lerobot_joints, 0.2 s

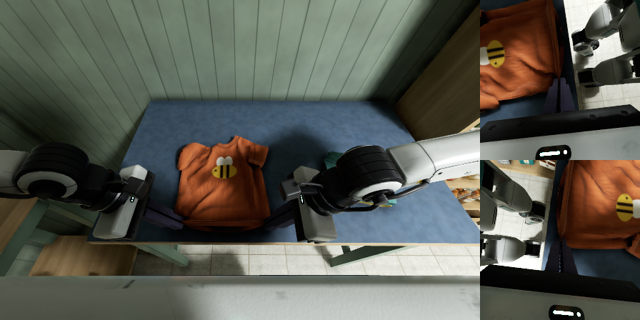R joints 96 47 -117 140 -107 50 5, 278 -74 26, 1 38 -92, 100 -1 1, 3. L joints 100 67 -122 141 -98 51 -20, 281 153 26, 0 -38 -92, -100 1 -1, 3. Torso joints 322. Base. Head 0 54. Camera 143 0 480, 58 0 -81, 0 -100 0
{"right_j1.pos": 96.5, "right_j2.pos": 47.4, "right_j3.pos": -117.4, "right_j4.pos": 139.5, "right_j5.pos": -107.5, "right_j6.pos": 49.8, "right_j7.pos": 5.2, "right_grip.pos": 3, "left_j1.pos": 100.2, "left_j2.pos": 67.4, "left_j3.pos": -122.0, "left_j4.pos": 140.6, "left_j5.pos": -98.1, "left_j6.pos": 51.3, "left_j7.pos": -19.7, "left_grip.pos": 3, "t1.pos": 321.6, "forward.pos": 0.0, "left.pos": 0.0, "turn_left.pos": 0.0, "pan.pos": -0.1, "tilt.pos": 54.4}

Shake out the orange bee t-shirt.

{"right_j1.pos": 96.2, "right_j2.pos": 47.1, "right_j3.pos": -117.6, "right_j4.pos": 139.3, "right_j5.pos": -107.3, "right_j6.pos": 50.0, "right_j7.pos": 5.2, "right_grip.pos": 1, "left_j1.pos": 100.1, "left_j2.pos": 67.6, "left_j3.pos": -122.3, "left_j4.pos": 140.5, "left_j5.pos": -97.8, "left_j6.pos": 51.8, "left_j7.pos": -20.0, "left_grip.pos": 0, "t1.pos": 321.6, "forward.pos": 0.0, "left.pos": 0.0, "turn_left.pos": 0.0, "pan.pos": -0.1, "tilt.pos": 54.4}
